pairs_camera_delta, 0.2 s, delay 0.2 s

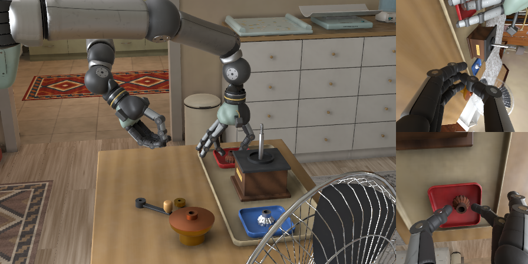R 97 52 1522, -3 93 37, -98 3 -17, 36, tips 0 -28 144, 23 89 139, 0 25 146, -23 91 138. L -94 20 1401, 73 68 -7, 55 -64 -53, 0, tips 0 5 142, 23 0 145, 0 -7 147, -23 0 145. Base. Camera 663, -1 -93 -38

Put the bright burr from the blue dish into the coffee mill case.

R: position x=+0 y=+0 z=+0 rotation rx=+0.0 ry=+0.0 rz=+0.0 grip=+2 thumb thumb_x=+0 thumb_y=-1 thumb_z=+1 index index_x=+0 index_y=+13 index_z=-9 middle middle_x=+0 middle_y=+2 middle_z=+1 ring ring_x=+0 ring_y=+12 ring_z=-9 | L: position x=+0 y=+0 z=+0 rotation rx=+0.0 ry=+0.0 rz=+0.0 thumb thumb_x=+0 thumb_y=-11 thumb_z=-6 index index_x=+0 index_y=+4 index_z=-2 middle middle_x=+0 middle_y=+9 middle_z=-4 ring ring_x=+0 ring_y=+4 ring_z=-2 | base forward=+0 left=+0 turn_left=+0.0
